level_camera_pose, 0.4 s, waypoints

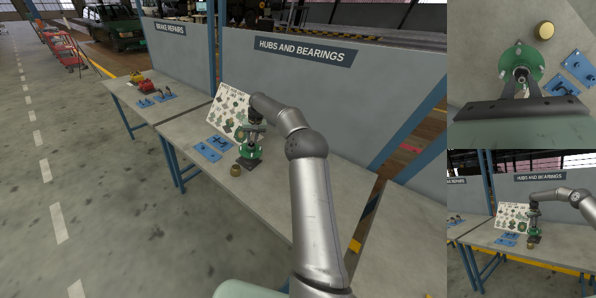R 147 545 676, 0 100 2, -100 0 5, 26. Camera 699, 0 66 75, 100 0 0
R537636419500600502400500505026

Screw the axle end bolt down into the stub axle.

R537636419500600500400500505026
